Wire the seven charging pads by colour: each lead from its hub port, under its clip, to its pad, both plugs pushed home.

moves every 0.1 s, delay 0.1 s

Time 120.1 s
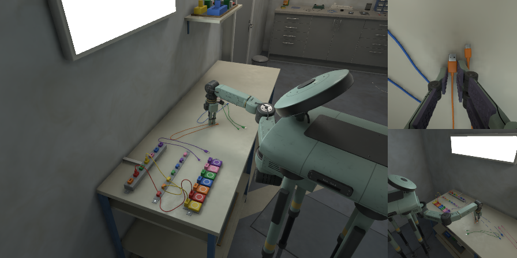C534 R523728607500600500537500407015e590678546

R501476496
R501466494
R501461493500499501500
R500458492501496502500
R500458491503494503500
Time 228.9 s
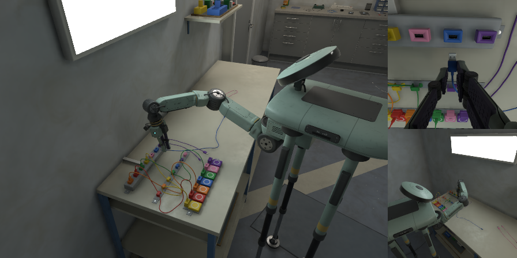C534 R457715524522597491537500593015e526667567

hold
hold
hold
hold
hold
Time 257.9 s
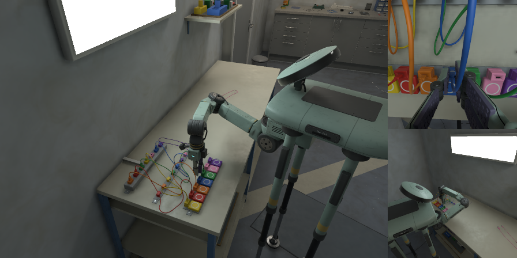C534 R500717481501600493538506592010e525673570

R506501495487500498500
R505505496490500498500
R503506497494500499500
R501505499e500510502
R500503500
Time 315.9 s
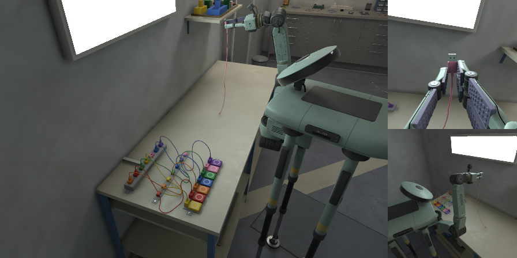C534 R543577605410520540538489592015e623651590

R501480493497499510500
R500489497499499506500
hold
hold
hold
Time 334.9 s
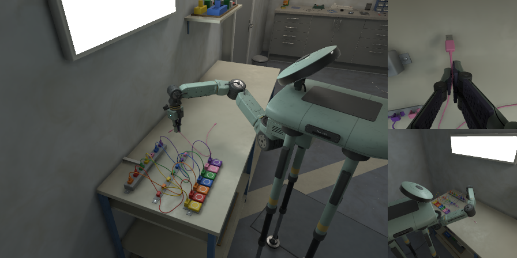C534 R470718569500600501559500581001e557665593

R500518502
R500517500
R500515500
R500510500
hold
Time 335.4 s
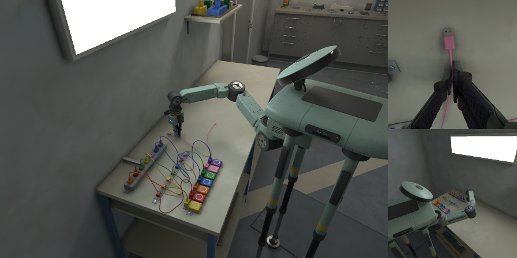C534 R470727570500600501560499580001e557669595

hold
hold
R500500500500500500518
hold
hold
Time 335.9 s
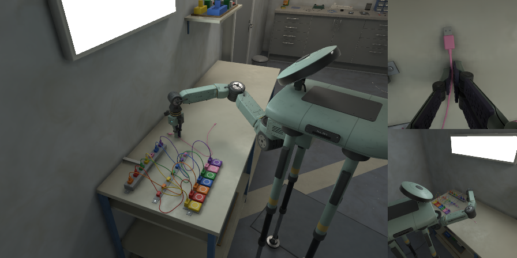C534 R470728570500600501560499580007e557669595

hold
hold
hold
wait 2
R499491501499499500524
R496484503499497500500
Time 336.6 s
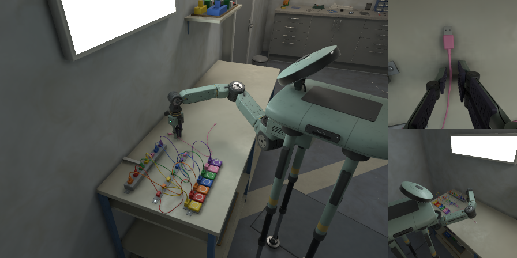C534 R470727570500600501560499580019e557669595

R489486507500496500500
R482494511500495500500
R481498512500496500500
R485499510500497500500
R491499506
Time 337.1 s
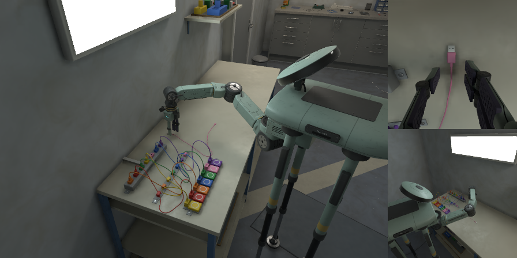C534 R463722574500600500554500584043e552669592

hold
hold
hold
R499504499500500501482
R498509498
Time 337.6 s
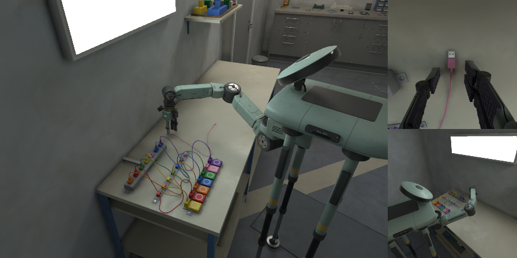C534 R462722575500600500553500585043e550669591

R499511499501501500500
R500509500
R500505500500500500500
hold
hold
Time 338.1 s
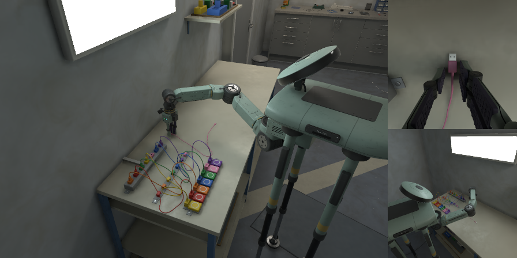C534 R461727575499600500554500584025e550671592

R500500500500500500488
hold
R500500500
hold
R500500500500500500497
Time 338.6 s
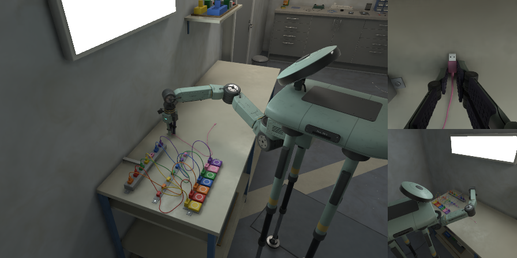C534 R461727575499600500554500584015e550671592

R500502500
R500504500
R500506500
R500507500
hold
hold
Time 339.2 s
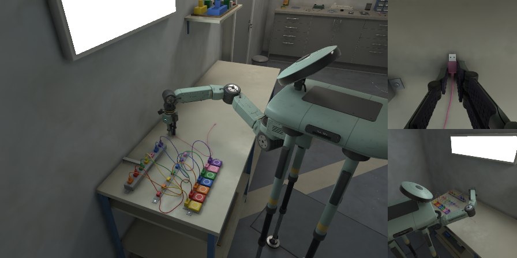C534 R461728575499600500554500584015e550671592

R503492499
R506480497
R509468495500499500500
R510463492500498500500
R510460484500496500500
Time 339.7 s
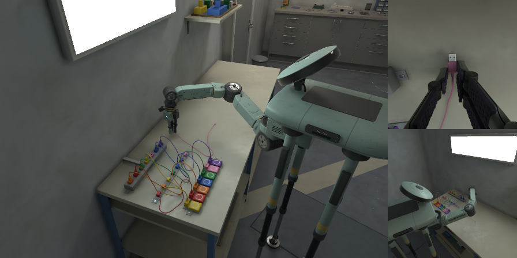C534 R464720573499600500553500585015e552668592

R510462475500493500500
R510463466500489499500
R509465459500486499500e494487489
R507469455500485499500
R505473454500485500500
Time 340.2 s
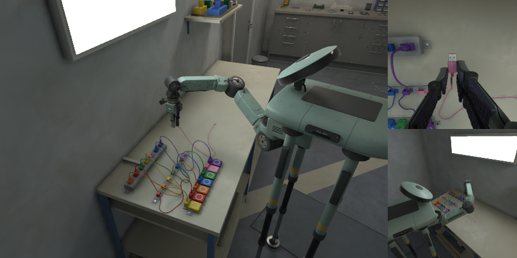C534 R469700559499600501539500592015e553658588

R502478450500485500500
R498486448500486499500
R494492446499486499500
R491497446499487499500
R488504448499492498500
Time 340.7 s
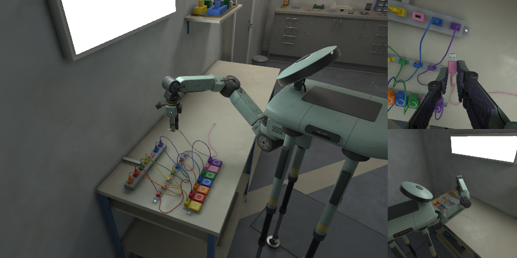C534 R469690532500600501513499599015e544653578

R484511453498499496500
R480520459497507494500
R478527465497512493500
R478532478498515492500
R479535490498516492500
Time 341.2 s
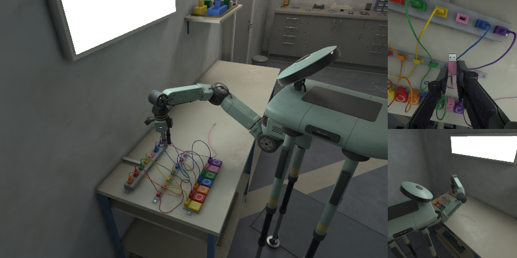C534 R460697508509600497515501599015e526657561

R482536502499514492500
R486533511499512494500
R492523518499507497500
R497512520500503499500
R500505513
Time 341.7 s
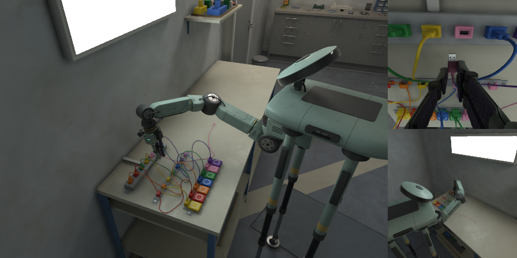C534 R452714509520598492537500593015e519667556

hold
R500500500
hold
R499501501
R497506502
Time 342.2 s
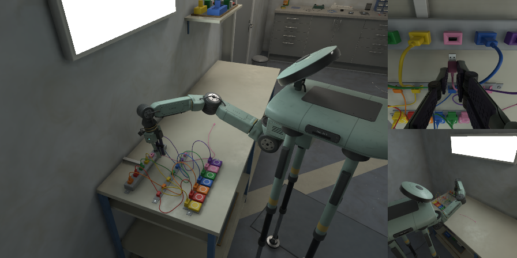C534 R452715512520598492538500593015e519668558

R494510503
R493508503
R494502502
R495498502500500501500
R496496501501500503500
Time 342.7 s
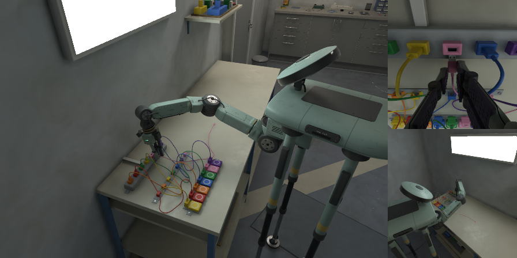C534 R449718514520598492538500593015e518670557

R497493501502500505500
R496490502502500506500
R496490503502500506500
R495491503503500507500
R494492503503500507500
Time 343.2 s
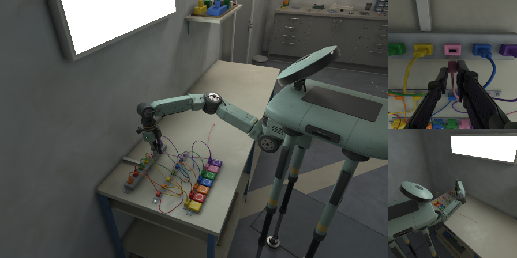C534 R448714514512599495538500593016e520667558

R493493503503500507500
R492495503503500507500
R492496504503500507500
hold
R498498501501500502490
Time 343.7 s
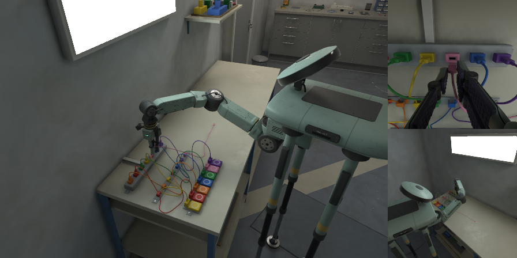C534 R444712516500600500537500593016e522663559

R500495499
R501493499499500501500
R498496502495500505500
R493500505492500509500
R494503504495500508500e508507518
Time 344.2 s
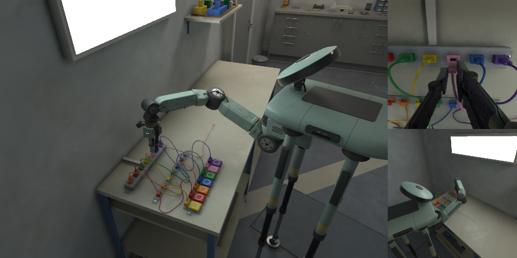C534 R443710516494600496537506593015e524662561

R497503501499500505500e503508510
R498504499501500503500
R499504500e498508503
hold
hold
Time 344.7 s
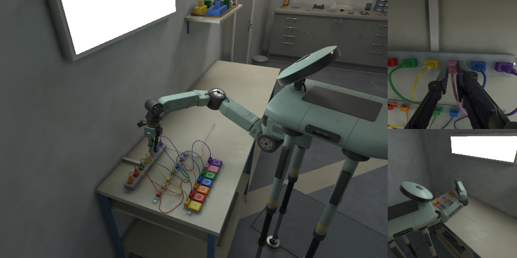C534 R442711517487599494537510592014e526666567

hold
R501501500
R503501500
R504501500
R503501501
R502500502500500498500
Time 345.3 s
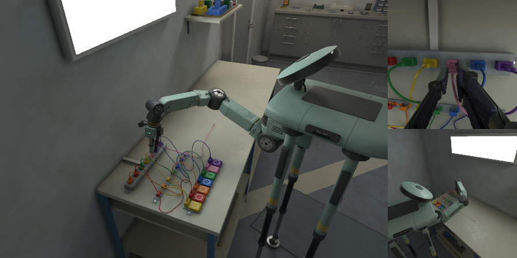C534 R442711517487599494537511592014e526666568

R502500503501500496500
R500501502502500494500
R498501502504500491500
R497503500505500492500
R497504499504501495500
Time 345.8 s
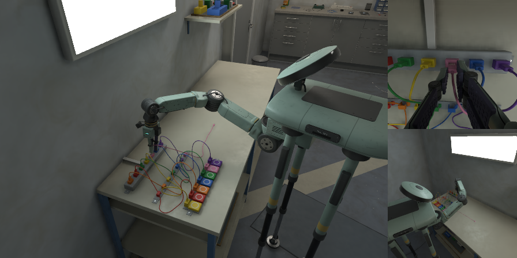C534 R442711517496600497537504593014e523666563

R498503500
R499502500501500499500
hold
hold
R500504501
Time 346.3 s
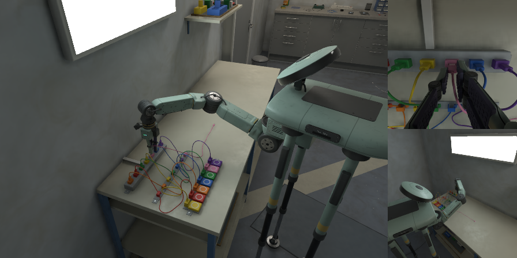C534 R441712517500600500538500593014e520666559

R500507501
R500509501
R500510501
R500513501
R500514501
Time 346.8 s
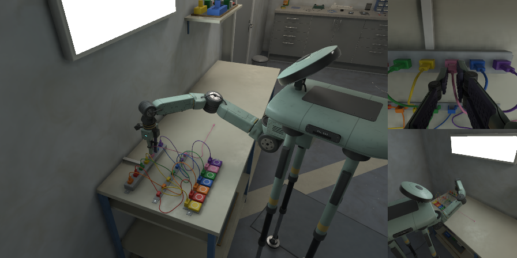C534 R442713517498600500538500593014e521667559

R500514501
hold
hold
R500507501
R500504501
R500501501
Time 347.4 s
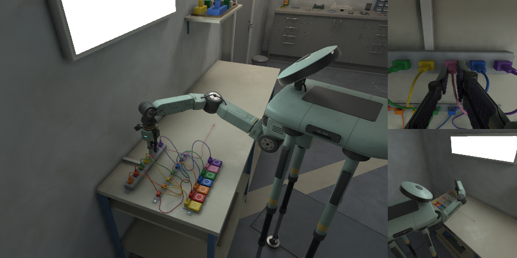C534 R441714517499600500538500593014e520667560

R500498501
R500497501
hold
hold
R500499500500500500500
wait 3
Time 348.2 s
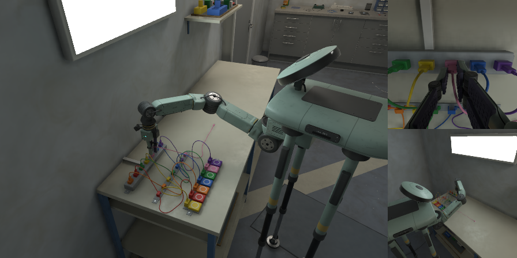C534 R441714517500600500538500593014e520667559

R500500500
hold
hold
hold
R500500500500500500512
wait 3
R500498500
R500490500
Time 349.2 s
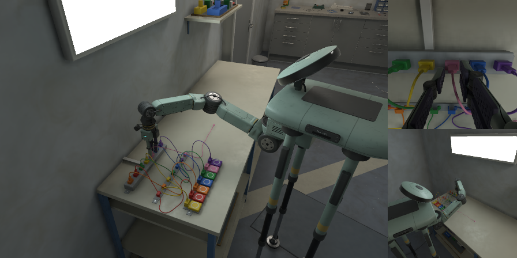C534 R441714517500600500538500593027e520667559

R501480500
R503472499
R505467498
R510468496
R514472494
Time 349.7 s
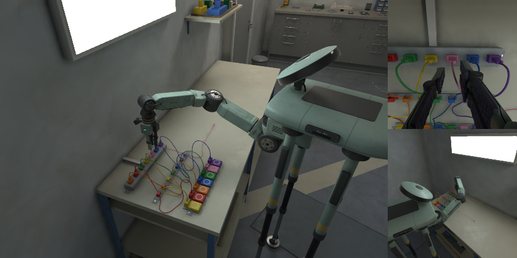C534 R442703517500600500538500593027e521662557

R515480494
R511489495
R506496498
hold
hold
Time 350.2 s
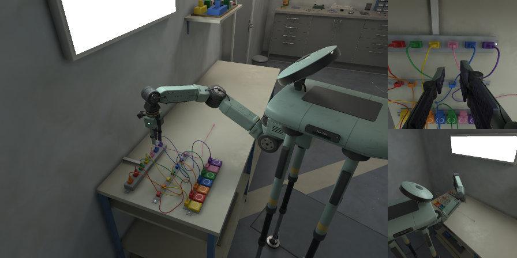C534 R448693514500600500538500593027e524657557

R501500500
R510503498501497500500
R520506497501493500500
R532509495500489500500
R541512494499486500500
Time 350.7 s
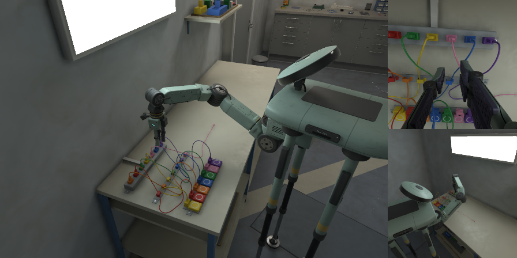C534 R454695513499600501531499595027e526656561

R547515494500484500500
R546518494500483499494
R539522494500484499500
R533525495500486499500
R524523497500489499500
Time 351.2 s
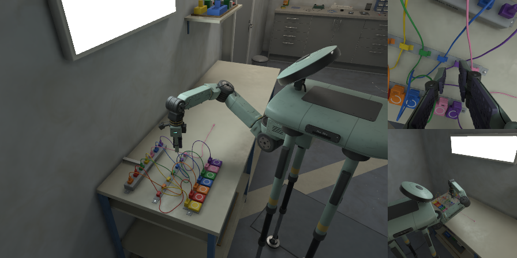C534 R477705510499600501503499600021e536658575

R515518498500492499500
R507510499499496499500
hold
hold
hold
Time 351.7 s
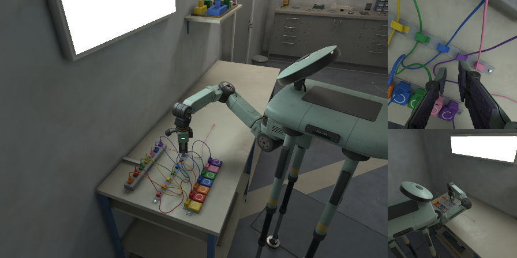C534 R483711509499600500493500600021e539662579

R499501511500498500500
R498502522500497500500
R498504530500496500500
R498506530500496499500
R498513522
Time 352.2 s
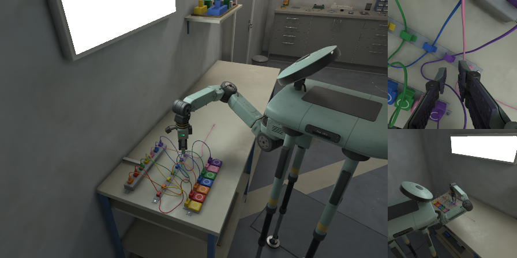C534 R482712519500600500488500599021e542664583

R499520511
R500522503
R500520501
R500512500
hold
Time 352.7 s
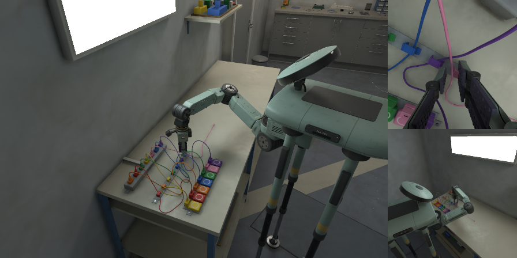C534 R482722523501600500487500599021e544669587

hold
R500500500500500500479
hold
hold
hold
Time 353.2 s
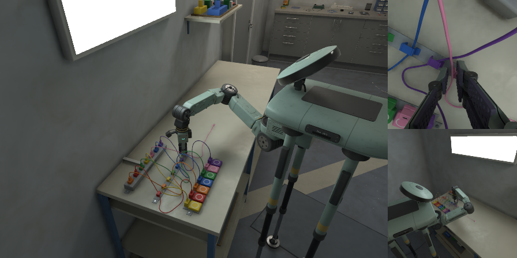C534 R482722523500600500487500599010e544669587

hold
hold
hold
hold
hold
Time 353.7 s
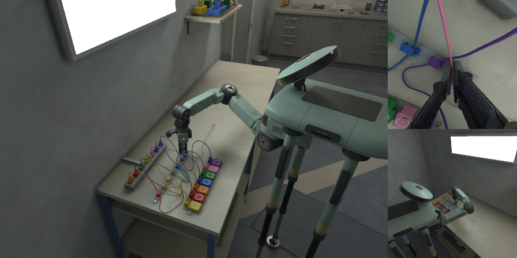C534 R482722523500600500487500599002e544669587

hold
R501491503500509501500e503497501
R502483507500519501500
R504481511500526500500
R505485515500527499500
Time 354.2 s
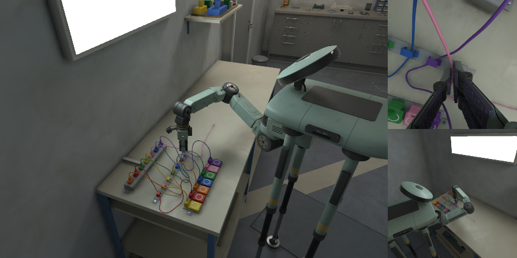C534 R482718525500600500506500600002e546668588

R500496519500524500500
R494506521500518500500
R489514517500510500500
R487517510501503500500
R491520504
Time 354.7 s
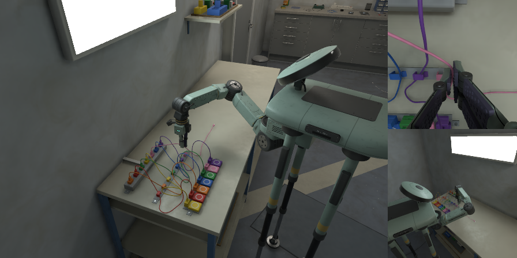C534 R480719534500600500537500593002e551665590

R496520501500501500500
R497513495500506501500
R495507490500512500500
R494502486500514500500
R494499487500514500500
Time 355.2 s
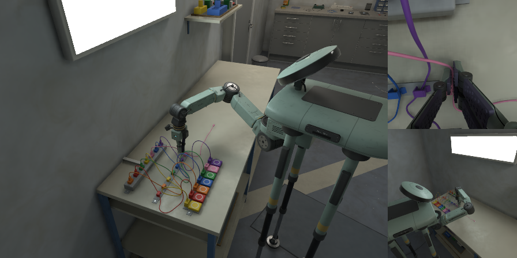C534 R477726532500600501548499588002e547667589

R495496490500511501500
R497493493500508500500
R498492495500506500500
R498492496500504500516
hold
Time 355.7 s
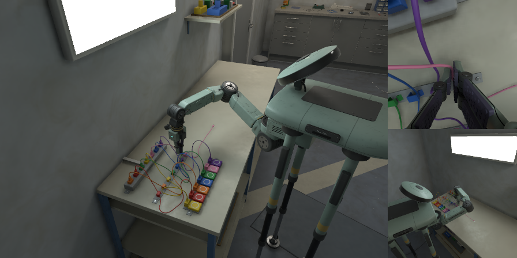C534 R475723528500600501562499578002e544664585

R499498499500501500500
R500500500
hold
hold
R500500501499499500503
R500496501500496500500
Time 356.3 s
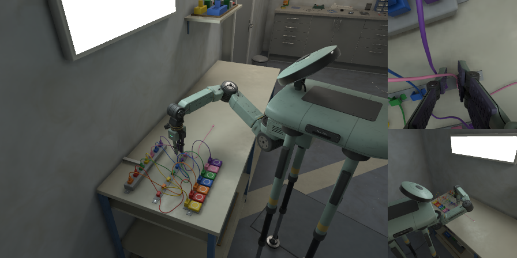C534 R475722527500600501563499577019e544664585

R501491502500492500512
R501483502500488500500
R502477504500487500514
R502475504500487500500
R501477504500488500500
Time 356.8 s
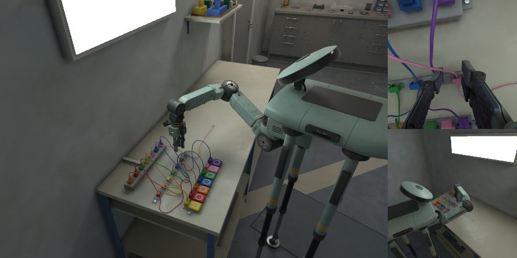C534 R475716528500600501550500587035e545662585

R501486502500493500500
hold
hold
hold
hold
R501491502500494500500
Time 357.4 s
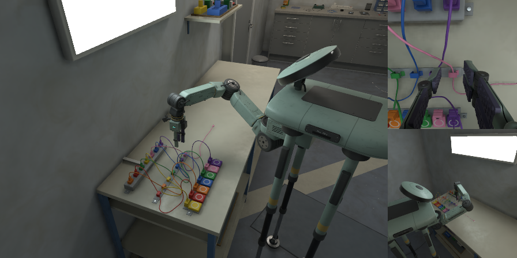C534 R476709529500600500540500592039e546661585

R504482507500487500500
R514482519500481500500
R523489531500476499500e525510521
R529495538500474499500e531516525
R530499540500475500500
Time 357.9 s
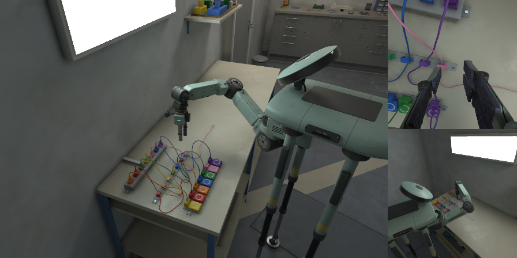C534 R481703537500600500514500599039e552661589

R531502541500475500500
R532504542500474499500e544506519
R531506541501475499500e545502515
R531506541501475499500e547499511
R531507541500474499500e546503509
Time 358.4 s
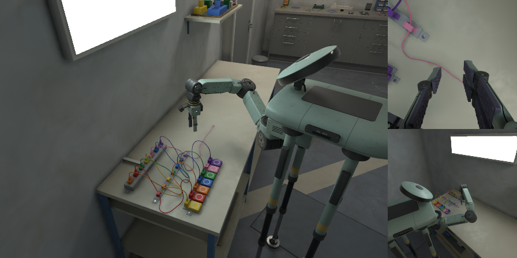C534 R498704559499600500468499595039e574667601

R531507541500475499500e546501505
R530508541500475500500e545505504
R530509540500474500500e545503501
R529513538500474499500e539506500
R526517533501475499500e535502497
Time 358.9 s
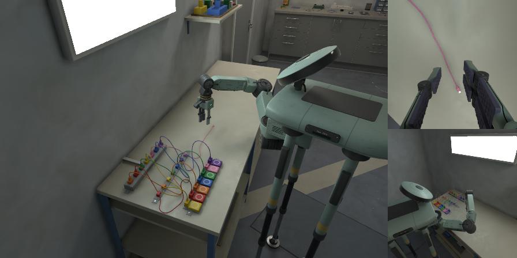C534 R514708581499600500428500570039e599669604

R520523527501477500500e528507498
R516526523501479500500
R511524516500484499500
R508519510500488499500
R504510504
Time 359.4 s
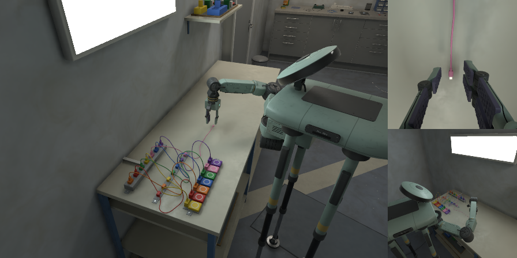C534 R525720595500600500407500536039e613676604

hold
R500500500500500500500
hold
R500501500500501500482
R500507501500505500500
R500513502500508500500
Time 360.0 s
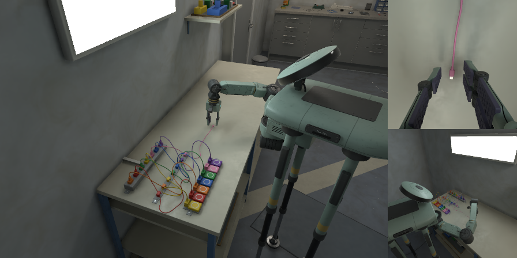C534 R526722596500600500405500532037e614678604

R500514502500506501500
R500512501500503501500
R500507500500501500500
hold
R500501500500500500489
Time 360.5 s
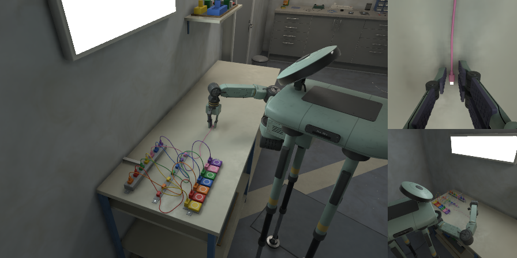C534 R526728597500600500408500540021e615680604

hold
hold
hold
R500500500500500500497
hold
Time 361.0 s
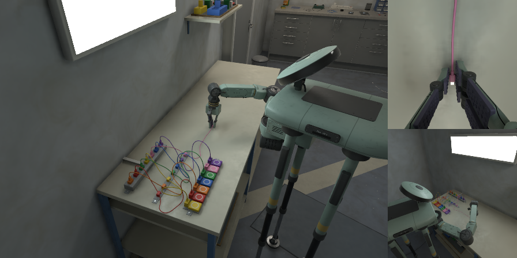C534 R526728597500600500408500540011e615680604

hold
R500489499
R500477499
R499468495500500501500
R498465490499500502500
